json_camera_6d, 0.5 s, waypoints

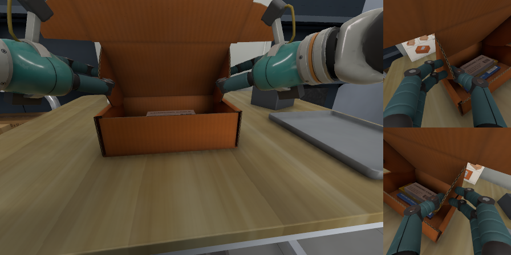R 69 -92 344, -52 -6 85, 77 -47 44, 11, tips 0 -12 145, 12 23 149, -12 10 146. L -161 -83 318, 27 -12 95, 90 38 -21, 2, tips 0 9 145, 12 -15 148, -12 -5 146. Base. Head -6 22. Camera 176, 0 -93 -37
{"right": {"position": [0.069, -0.092, 0.344], "rotation": [-0.371, -0.880, -0.297, 0.766, -0.471, 0.438], "gripper": 0.011, "thumb": [0.000, -0.012, 0.145], "index": [0.012, 0.023, 0.149], "middle": [-0.012, 0.010, 0.146]}, "left": {"position": [-0.161, -0.083, 0.318], "rotation": [0.340, -0.915, -0.216, 0.900, 0.383, -0.207], "gripper": 0.002, "thumb": [0.000, 0.009, 0.145], "index": [0.012, -0.015, 0.148], "middle": [-0.012, -0.005, 0.146]}, "base": [0.000, 0.000, 0.000], "head": [-0.104, 0.383]}

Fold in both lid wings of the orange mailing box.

{"right": {"position": [0.095, -0.078, 0.310], "rotation": [-0.297, -0.906, -0.301, 0.441, -0.410, 0.798], "gripper": 0.054, "thumb": [0.000, -0.034, 0.145], "index": [0.012, 0.036, 0.146], "middle": [-0.012, 0.034, 0.147]}, "left": {"position": [-0.159, -0.080, 0.320], "rotation": [0.349, -0.913, -0.209, 0.894, 0.392, -0.218], "gripper": 0.000, "thumb": [0.000, -0.002, 0.139], "index": [0.012, 0.003, 0.142], "middle": [-0.012, 0.002, 0.143]}, "base": [0.001, -0.001, 0.000], "head": [-0.095, 0.386]}
